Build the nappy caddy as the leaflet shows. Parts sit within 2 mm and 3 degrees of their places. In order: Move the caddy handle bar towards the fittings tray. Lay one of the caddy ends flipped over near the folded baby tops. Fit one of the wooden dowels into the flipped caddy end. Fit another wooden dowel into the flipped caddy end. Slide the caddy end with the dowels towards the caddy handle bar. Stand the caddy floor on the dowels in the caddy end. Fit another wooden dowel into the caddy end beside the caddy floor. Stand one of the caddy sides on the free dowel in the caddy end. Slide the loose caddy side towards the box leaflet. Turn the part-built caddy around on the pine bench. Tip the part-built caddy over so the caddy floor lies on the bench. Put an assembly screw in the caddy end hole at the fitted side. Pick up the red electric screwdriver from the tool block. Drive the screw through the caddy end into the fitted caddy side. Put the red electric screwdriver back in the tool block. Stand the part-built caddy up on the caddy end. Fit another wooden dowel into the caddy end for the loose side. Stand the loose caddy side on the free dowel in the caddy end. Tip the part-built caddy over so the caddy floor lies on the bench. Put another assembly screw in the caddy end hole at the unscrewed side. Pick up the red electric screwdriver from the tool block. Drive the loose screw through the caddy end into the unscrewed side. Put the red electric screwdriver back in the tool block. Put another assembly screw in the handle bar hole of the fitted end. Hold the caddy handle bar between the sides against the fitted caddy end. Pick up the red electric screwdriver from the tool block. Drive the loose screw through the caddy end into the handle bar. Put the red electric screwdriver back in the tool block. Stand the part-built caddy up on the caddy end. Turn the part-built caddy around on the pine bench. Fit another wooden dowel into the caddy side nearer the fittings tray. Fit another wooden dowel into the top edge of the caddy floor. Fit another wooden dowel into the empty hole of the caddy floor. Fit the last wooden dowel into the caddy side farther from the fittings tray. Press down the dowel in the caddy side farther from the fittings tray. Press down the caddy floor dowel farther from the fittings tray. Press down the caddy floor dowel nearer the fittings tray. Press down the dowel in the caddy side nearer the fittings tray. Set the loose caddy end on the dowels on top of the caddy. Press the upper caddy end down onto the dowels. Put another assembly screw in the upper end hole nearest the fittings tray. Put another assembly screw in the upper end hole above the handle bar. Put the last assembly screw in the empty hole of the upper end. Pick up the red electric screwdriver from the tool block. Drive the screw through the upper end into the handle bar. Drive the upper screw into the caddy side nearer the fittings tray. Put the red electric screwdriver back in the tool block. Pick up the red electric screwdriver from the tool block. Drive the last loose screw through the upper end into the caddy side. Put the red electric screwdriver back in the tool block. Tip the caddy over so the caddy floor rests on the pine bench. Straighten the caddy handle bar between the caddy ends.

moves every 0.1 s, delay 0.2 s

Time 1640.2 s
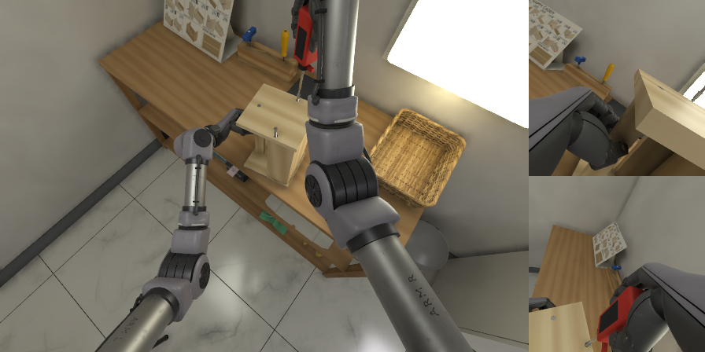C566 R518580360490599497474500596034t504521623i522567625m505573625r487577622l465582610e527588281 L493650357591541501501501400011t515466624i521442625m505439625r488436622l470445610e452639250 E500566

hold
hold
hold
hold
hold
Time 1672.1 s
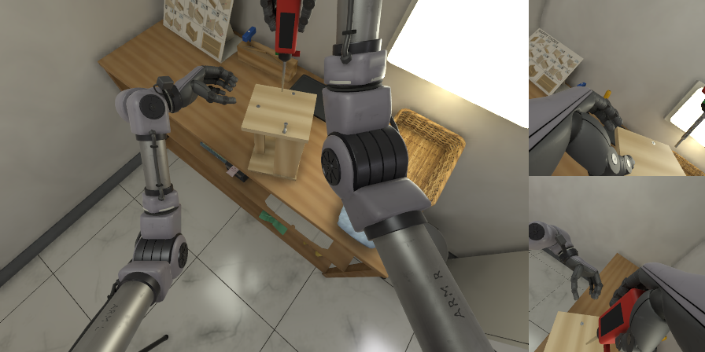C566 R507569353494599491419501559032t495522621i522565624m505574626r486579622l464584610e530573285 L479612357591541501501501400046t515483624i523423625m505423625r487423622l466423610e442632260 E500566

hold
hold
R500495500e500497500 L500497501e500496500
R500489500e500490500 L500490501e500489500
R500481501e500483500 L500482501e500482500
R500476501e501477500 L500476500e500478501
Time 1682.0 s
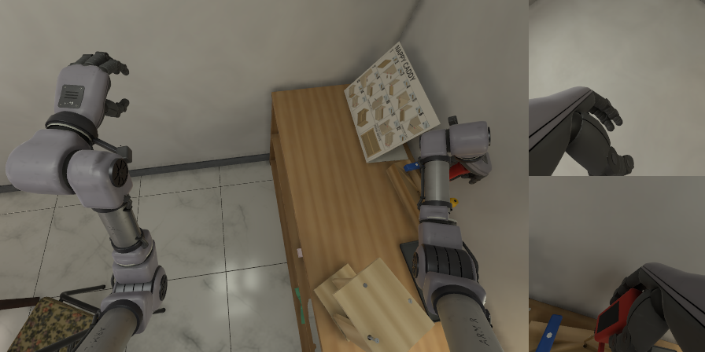C566 R646664325503600507599497488036t503519623i522567625m505573626r487576622l464585610e587629249 L424590338497567574490573433046t515483624i523423625m505423625r487423622l466423610e427643243 E500566

Rt505516498i500492498m501494498r501500500
Ri500492498m501494498r501500500
Rt504515498i500492498m501494498r501499500
R500500500i500492498m501494499r501499500
R501502500499500501500
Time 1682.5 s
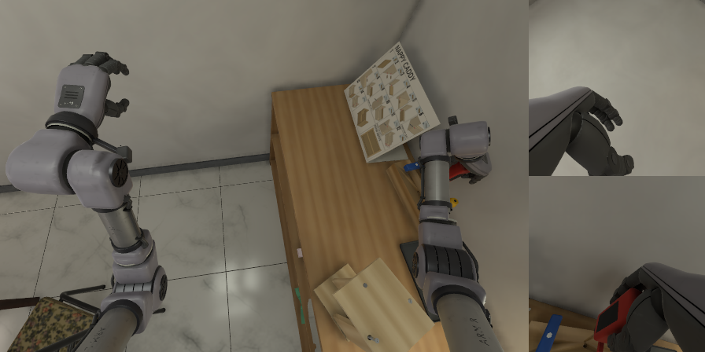C566 R646664325503600507599497488036t505518624i522568625m505572626r487576622l464585610e587629249 L424590338497567574490573433046t515483624i523423625m505423625r487423622l466423610e427643243 E500566

R501504500
R501504500498500501500
R501505500498499501500
R501505500498499501500
R501504499499500501500
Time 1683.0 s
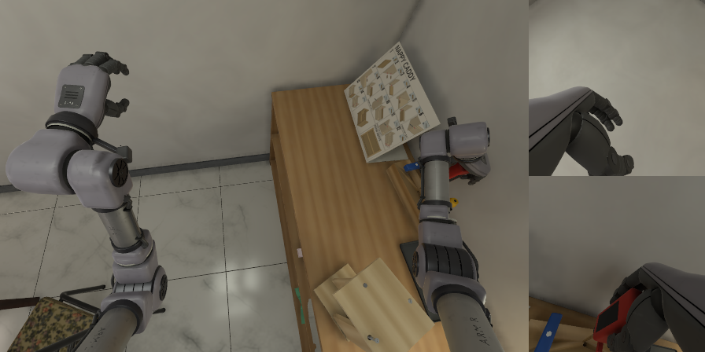C566 R646666324502600505599499488036t505518624i522568625m505572627r487576622l464585610e587628250 L424590338497567574490573433046t515483624i523423625m505423625r487423622l466423610e427643243 E500566

R501503500
R501503500
R500503500
R500504500
R500505500
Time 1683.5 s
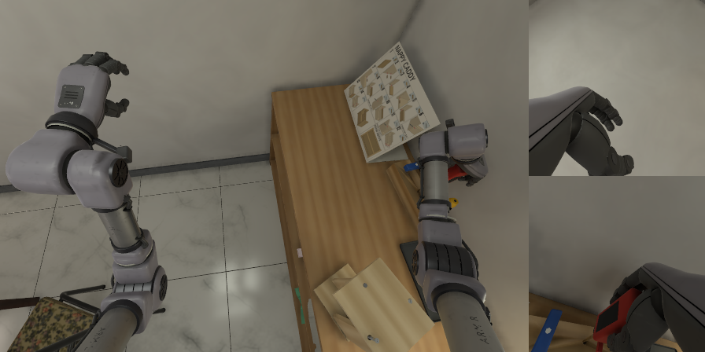C566 R647668324501600504599500489036t505518624i522568625m505572627r487576622l464586610e587628250 L424590338497567574490573433046t515483624i523423625m505423625r487423622l466423610e427643243 E500566

R500499500
hold
hold
hold
hold
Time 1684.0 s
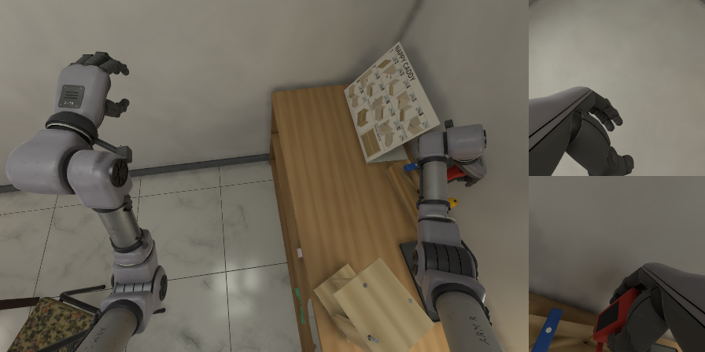C566 R647669324501600504599500489036t505518624i522568625m505572627r487576622l464586610e587628250 L424590338497567574490573433046t515483624i523423625m505423625r487423622l466423610e427643243 E500566

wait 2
R500498500499499500500
R500497500
R500497500498499500500
R501497500498499500500
R500499501
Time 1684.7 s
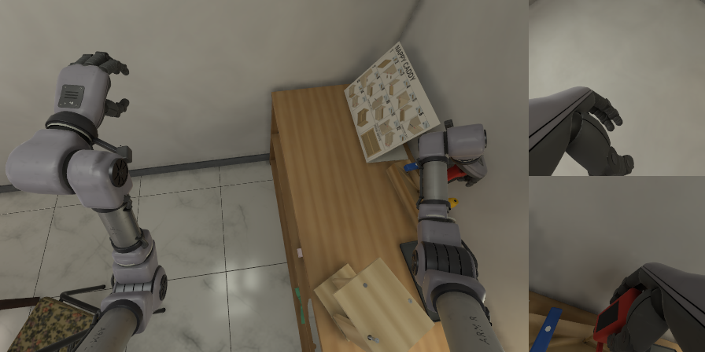C566 R646668324501600503599500490036t505518624i522568625m505572627r487576622l464586610e587628251 L424590338497567574490573433046t515483624i523423625m505423625r487423622l466423610e427643243 E500566

R500500500
R500502500
R501503500
R501504500
R500505501
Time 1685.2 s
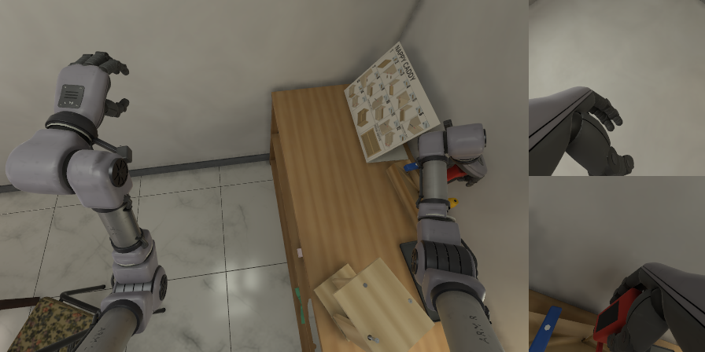C566 R647669324501600502600500491036t505518624i522568625m505572627r487576622l464586610e587628251 L424590338497567574490573433046t515483624i523423625m505423625r487423622l466423610e427643243 E500566

hold
hold
hold
hold
R500509500
R500518500
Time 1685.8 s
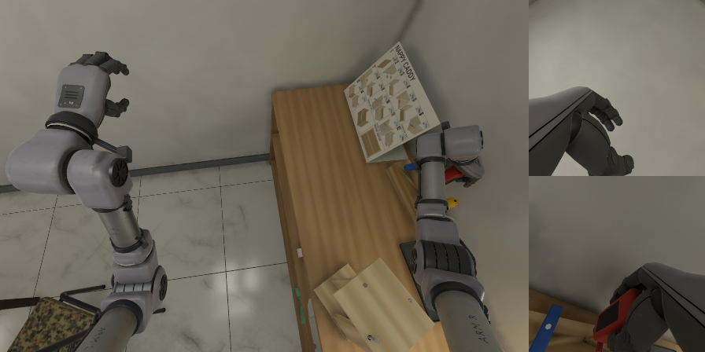C566 R646671324501600502600500491036t505518624i522568625m505572627r487576622l464586610e586628251 L424590338497567574490573433046t515483624i523423625m505423625r487423622l466423610e427643243 E500566

R500524499
R500523500
R500521500
R500518501
R501510500500500499500
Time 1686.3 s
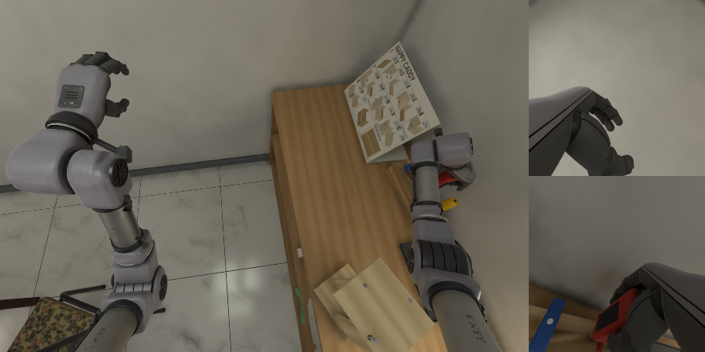C566 R646681324500600501600500491036t505518624i522568625m505572627r487576622l464586610e584628252 L424590338497567574490573433046t515483624i523423625m505423625r487423622l466423610e427643243 E500566

hold
R500499500
hold
R500500501t503512499i500495499m501496499r501499500
Rt501504500i500498500m500499500l500501500
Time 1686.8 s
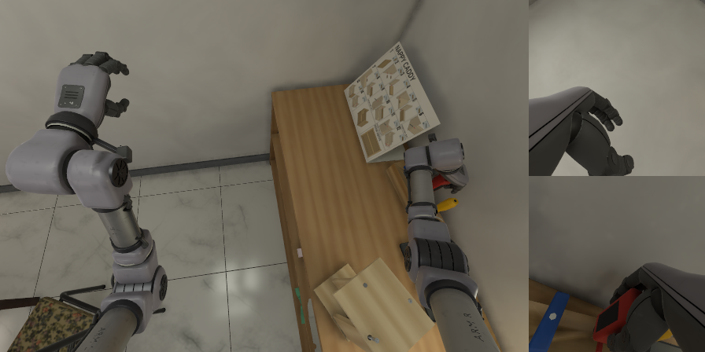C566 R647685324501600502600499491036t505518624i522568625m505572627r487576622l464586610e584628252 L424590338497567574490573433046t515483624i523423625m505423625r487423622l466423610e427643243 E500566

Rt500499500i500501500m500501500r500501500
hold
Rt500499500i500501500m500501500r500502500l500501500
Ri500501500m500501500r500502500l500501500
Rt500497500i500503500m500503500r500504500l499503499
Rt503495500i501509500m500507499r499506500l499506498
Rt507492500i501512500m500509499r499508500l498509496
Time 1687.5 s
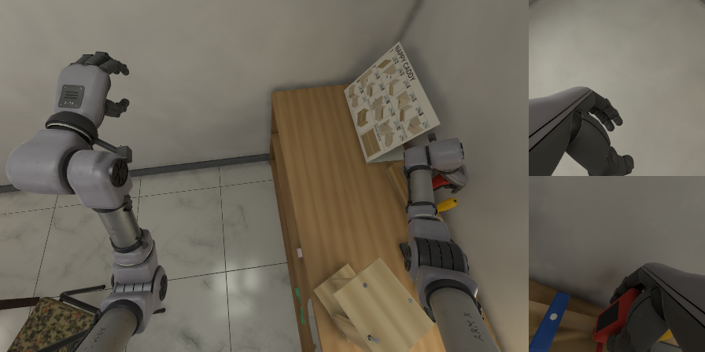C566 R647685324501600502600499491042t505516624i523570625m505575627r486578622l463588610e583628253 L424590338497567574490573433046t515483624i523423625m505423625r487423622l466423610e427643243 E500566

Rt508491500i501513500m500510499r499510499l498509496
Rt506493500i501510500m500508499l498508496
Rt504497500
Rr500500501l499504498
Rr500498500
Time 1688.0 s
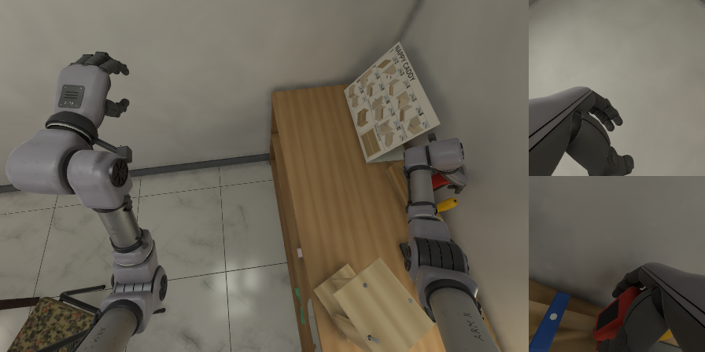C566 R647685324501600501600499491066t513506624i524586625m505587625r485590621l461597606e583628253 L424590338497567574490573433046t515483624i523423625m505423625r487423622l466423610e427643243 E500566

Rl500501499
hold
Rl500500501
Rl500501500
hold
R500500500501498500500l500499501
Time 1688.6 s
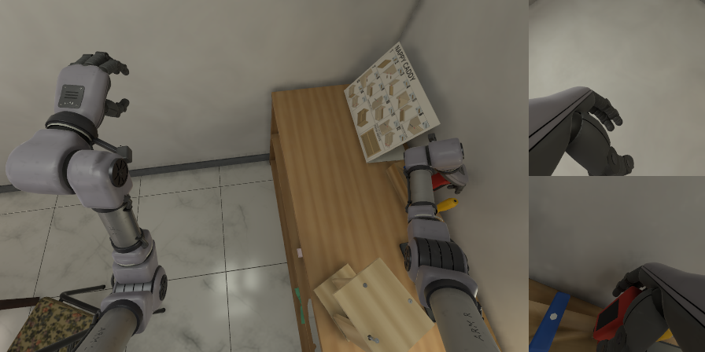C566 R647685324501600501600499491067t514506624i524587625m505588625r486588621l462596606e583628253 L424590338497567574490573433046t515483624i523423625m505423625r487423622l466423610e427643243 E500566

R500500499503493501500
R500500497505487502500l501497501
R500499496505485502500
R500499497505486502500l500499500
Rm500499500l500501500
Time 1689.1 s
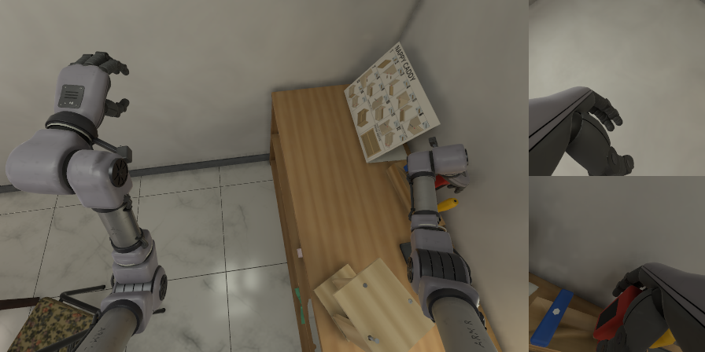C566 R646685323499600507600501506067t514506624i524587625m505588625r486588621l463591608e586633244 L424590338497567574490573433046t515483624i523423625m505423625r487423622l466423610e427643243 E500566

R500500500501497501500l500501500
Rl500501500
Rl500498501
hold
Rl501498501
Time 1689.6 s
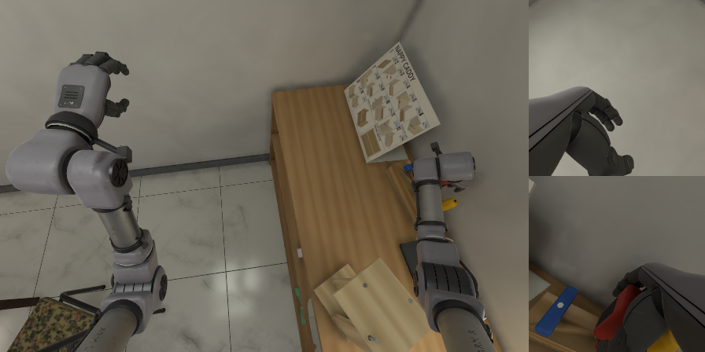C566 R646685323497600509599502513066t514506624i524587625m505587625r486588621l463590609e588634241 L424590338497567574490573433046t515483624i523423625m505423625r487423622l466423610e427643243 E500566

Rt501503500i500498500m500498500r500498500
Rt501507500i500495500m500495500r500495500l501497500
Rm500495500l501496500
Rt500506500i500495500m500495500r500495500l501496500
Rt500505500i500495500m500495500r500495500l501496500
Ri500495500m500495500r500495500l501496500
